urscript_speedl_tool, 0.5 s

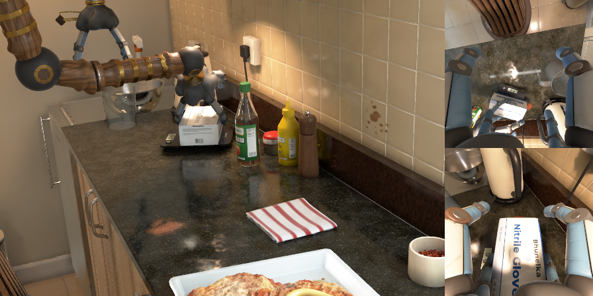R -99 553 1968, 5 63 77, 67 55 -50, 167, tips 0 -93 181, 81 0 179, 3 94 181, -93 -3 182. L -396 411 1960, 2 100 -9, -84 6 53, 195, tips 0 110 179, 110 0 179, 0 -110 179, -110 0 179. Camera 674, -2 34 94, 100 6 0

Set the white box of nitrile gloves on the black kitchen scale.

speedl(in_tool([-0.006, 0.007, 0.006, 0.00, 0.00, -0.02]), a=5) # right
rq_move(57) # right
set_thumb([0.000, 0.000, 0.000]) # right
set_index([0.000, 0.000, 0.000]) # right
set_middle([0.000, 0.000, 0.000]) # right
set_ring([0.000, 0.000, 0.000]) # right
speedl(in_tool([0.000, 0.000, 0.000, 0.00, 0.00, 0.00]), a=5) # left
rq_move(0) # left
set_thumb([0.000, 0.000, 0.000]) # left
set_index([0.000, 0.000, 0.000]) # left
set_middle([0.000, 0.000, 0.000]) # left
set_ring([0.000, 0.000, 0.000]) # left
